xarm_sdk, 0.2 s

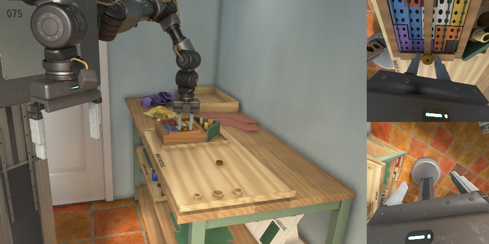R 367 -122 347, 0 0 -100, 0 -100 0, 110. L 129 640 104, 0 0 -100, 79 61 0, 36. Base. Camera 858 -491 593, -52 79 -33, 83 56 3
right.set_servo_cartesian([366.6, -122.3, 347.4, 180.0, 0.0, 0.0])
right.set_gripper_position(850)
left.set_servo_cartesian([128.6, 640.1, 103.9, -179.9, 0.1, 127.7])
left.set_gripper_position(280)
base.move(0.0, 0.0, 0.0)

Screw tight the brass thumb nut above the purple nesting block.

right.set_servo_cartesian([366.7, -122.4, 347.4, 180.0, 0.0, 0.0])
left.set_servo_cartesian([127.7, 639.8, 103.6, -179.9, 0.1, 158.1])
base.move(-0.2, 0.0, 0.0)
